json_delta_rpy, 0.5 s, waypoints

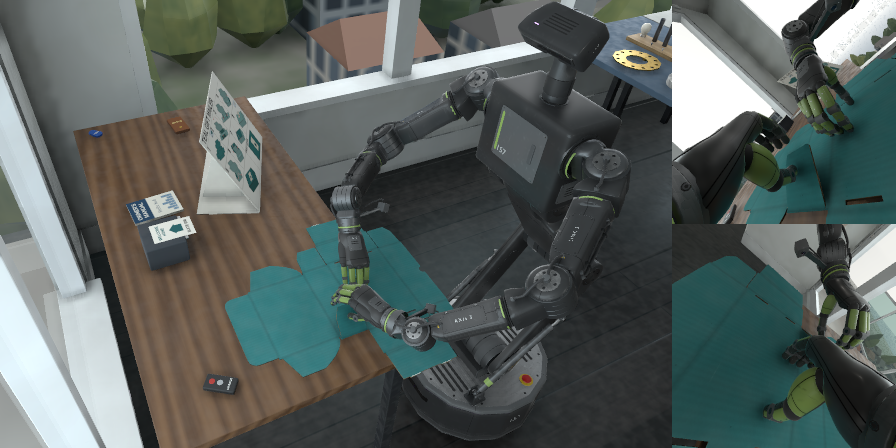R 516 -43 17, 7 0 -100, 18 98 1, 77, tips 16 0 124, 21 92 125, 3 92 125, -12 93 122, -28 94 108. L 601 65 58, 36 -57 -73, -17 73 -66, 35, tips 15 -22 124, 21 -72 125, 4 -72 125, -12 -73 122, -28 -75 109. Base. Camera 1064 841 1134, -36 -66 -66, -89 45 3

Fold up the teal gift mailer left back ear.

{"right": {"position": {"x": -1.3, "y": -3.1, "z": -12.6}, "rotation": {"roll": 0.0, "pitch": -0.3, "yaw": 0.1}, "grip": 0.65, "thumb": {"thumb_x": -4.0, "thumb_y": 7.3, "thumb_z": 0.6}, "index": {"index_x": 0.0, "index_y": -0.1, "index_z": 0.1}, "middle": {"middle_x": 1.0, "middle_y": 0.0, "middle_z": 0.0}, "ring": {"ring_x": 0.0, "ring_y": 0.2, "ring_z": 0.1}, "little": {"little_x": 0.8, "little_y": 0.3, "little_z": -0.6}}, "left": {"position": {"x": 1.0, "y": 4.6, "z": 2.5}, "rotation": {"roll": -0.1, "pitch": 0.0, "yaw": 0.2}, "thumb": {"thumb_x": 1.0, "thumb_y": 0.0, "thumb_z": 1.0}, "index": {"index_x": 0.0, "index_y": 0.8, "index_z": 0.2}, "middle": {"middle_x": 0.0, "middle_y": -0.6, "middle_z": 0.1}, "ring": {"ring_x": 0.0, "ring_y": -0.5, "ring_z": 0.0}, "little": {"little_x": 0.0, "little_y": 0.1, "little_z": 0.0}}, "base": {"forward": -0.1, "left": 0.0, "turn_left": 0.0}}
